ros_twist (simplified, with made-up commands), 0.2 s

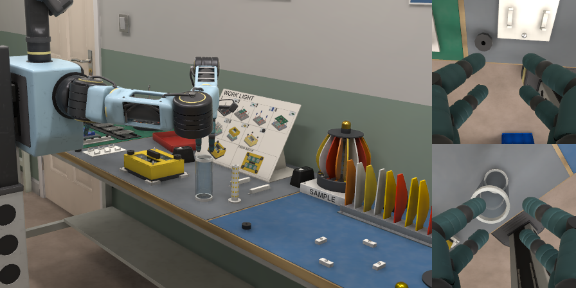R 425 -259 175, 0 1 -100, -64 -77 -1, 34, tips 19 -25 131, 19 25 131, -19 24 131, -19 -24 131. L 358 414 89, 0 -2 -100, 7 -100 2, 34, tips 19 25 131, 19 -25 131, -19 -25 131, -19 25 131. Base. Camera -575 -1484 604, 62 74 -26, 77 -64 2

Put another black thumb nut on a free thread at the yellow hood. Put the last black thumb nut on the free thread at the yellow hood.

right_twist: {linear: {x: -0.063, y: -0.261, z: -0.040}, angular: {x: 0.01, y: -0.01, z: 0.22}}
right_gripper: {position: 0.034}
right_thumb: {thumb_x: 0.000, thumb_y: 0.000, thumb_z: 0.000}
right_index: {index_x: 0.000, index_y: 0.000, index_z: 0.000}
right_middle: {middle_x: 0.000, middle_y: 0.000, middle_z: 0.000}
right_ring: {ring_x: 0.000, ring_y: 0.000, ring_z: 0.000}
left_twist: {linear: {x: -0.007, y: 0.050, z: -0.103}, angular: {x: -0.01, y: 0.00, z: -0.08}}
left_gripper: {position: 0.034}
left_thumb: {thumb_x: 0.000, thumb_y: 0.000, thumb_z: 0.000}
left_index: {index_x: 0.000, index_y: 0.000, index_z: 0.000}
left_middle: {middle_x: 0.000, middle_y: 0.000, middle_z: 0.000}
left_ring: {ring_x: 0.000, ring_y: 0.000, ring_z: 0.000}
cmd_vel: {linear: {x: 0.000, y: 0.000}, angular: {z: 0.00}}
